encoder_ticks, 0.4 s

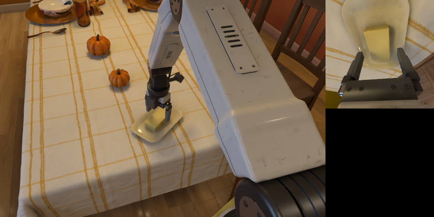R joints 23 64 82 0 33 53, 583 -204 53, 1 0 -100, -97 -24 -1, 68. Camera 107 182 658, 55 -47 -69, -63 -77 2
2313,2782,2977,2048,2429,2647,68

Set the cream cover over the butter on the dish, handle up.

2375,2682,2995,2049,2511,2584,68
